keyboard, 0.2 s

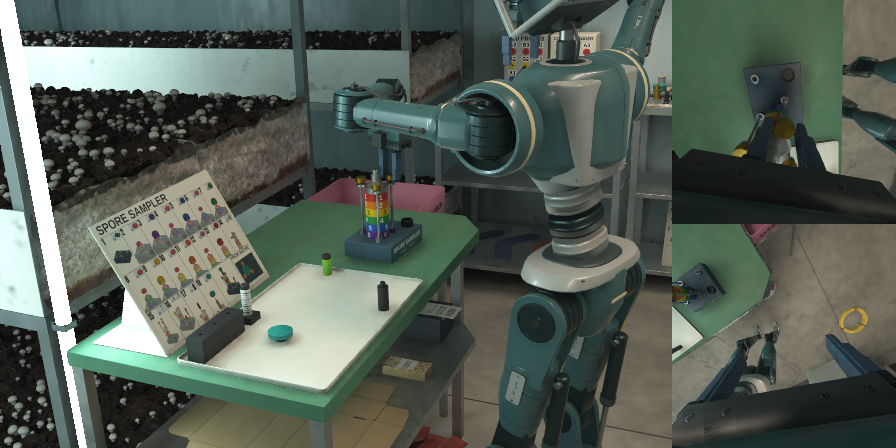R 454 337 2135, 0 100 0, 72 0 70, 110. L 104 590 2002, 0 100 0, 65 0 -76, 31. Base. Camera 1653, -2 34 94, 100 6 0

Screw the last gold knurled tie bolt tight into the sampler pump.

L> q23
